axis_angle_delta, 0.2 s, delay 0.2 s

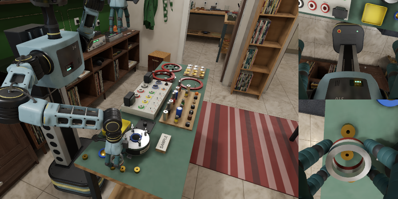R 497 -384 61, -1 0 -100, -1 100 0, 39, tips 19 -27 131, 19 28 131, -19 28 131, -19 -27 131. L 412 0 510, 0 0 -100, 0 -100 0, 112, tips 19 66 131, 19 -66 131, -19 -66 131, -19 66 131. Base. Camera 702 -811 680, -14 82 -56, 98 19 3

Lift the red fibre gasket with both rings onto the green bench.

right position: -0.1 -0.1 -0.8; rotation: -0.03 -0.22 -0.98 1.1; gripper: 2.4; thumb: 0.0 0.4 -0.1; index: 0.0 -0.8 -0.2; middle: 0.0 -0.8 -0.2; ring: 0.0 0.7 -0.2
left position: 0.0 0.0 0.0; rotation: 0.20 -0.98 0.02 0.1
base: 0.0 0.0 0.0
